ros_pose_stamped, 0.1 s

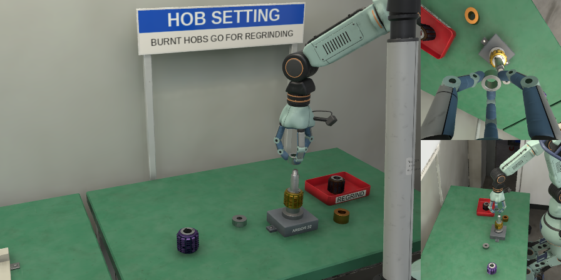R 333 216 203, 1 -1 -100, -33 95 -1, 29, tips 0 -21 147, 20 11 146, -19 12 147. Camera -756 784 701, 90 -27 -35, -29 -96 0
pose: {position: {x: 0.3334, y: 0.2160, z: 0.2032}, orientation: {x: -0.166, y: 0.986, z: -0.004, w: 0.004}}
gripper: {position: 0.0286}
thumb: {thumb_x: 0.0000, thumb_y: -0.0214, thumb_z: 0.1465}
index: {index_x: 0.0198, index_y: 0.0115, index_z: 0.1460}
middle: {middle_x: -0.0193, middle_y: 0.0118, middle_z: 0.1465}

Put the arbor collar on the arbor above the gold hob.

pose: {position: {x: 0.3138, y: 0.2224, z: 0.2022}, orientation: {x: -0.191, y: 0.982, z: 0.000, w: -0.001}}
gripper: {position: 0.0142}
thumb: {thumb_x: 0.0000, thumb_y: -0.0016, thumb_z: 0.1374}
index: {index_x: -0.0023, index_y: -0.0022, index_z: 0.1330}
middle: {middle_x: 0.0054, middle_y: -0.0040, middle_z: 0.1316}
